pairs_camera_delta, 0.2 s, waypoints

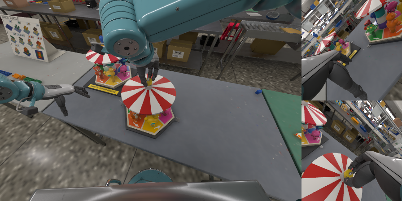R -9 -78 380, 0 61 79, 47 -70 53, 25, tips 15 26 125, 21 67 126, 4 66 124. L -342 17 466, 1 61 79, -47 70 -53, 96, tips 15 12 123, 21 -106 124, 4 -106 125. Base. Camera 486, 0 -61 -79

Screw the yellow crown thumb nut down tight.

R: position x=+0 y=+0 z=+0 rotation rx=-0.5 ry=-16.7 rz=-21.8 grip=+3 thumb thumb_x=+0 thumb_y=-2 thumb_z=+0 index index_x=+0 index_y=+2 index_z=+0 middle middle_x=+0 middle_y=+1 middle_z=+0 | L: position x=+0 y=+0 z=+0 rotation rx=+0.0 ry=-0.1 rz=+0.0 | base forward=+0 left=+0 turn_left=+0.0
